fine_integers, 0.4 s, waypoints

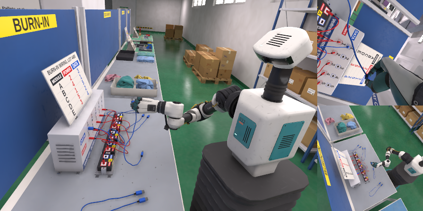R 392 -428 1175, 40 -91 -10, 92 38 12, 1, tips 15 36 123, 16 60 125, 7 45 63, -10 43 56, -22 42 51. Base. Camera 582 451 1619, -31 -84 -44, -95 31 8
39178,-42828,117466,10366,13930,-7780,111,1536,3622,12347,1601,5952,12539,688,4515,6284,-1007,4326,5563,-2237,4229,5102,0,0,0

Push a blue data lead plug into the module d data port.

36983,-44774,126496,10948,10117,-8478,0,1924,6467,10966,2152,2949,11034,679,4518,6270,-1017,4340,5540,-2203,4224,5124,19,-5,6
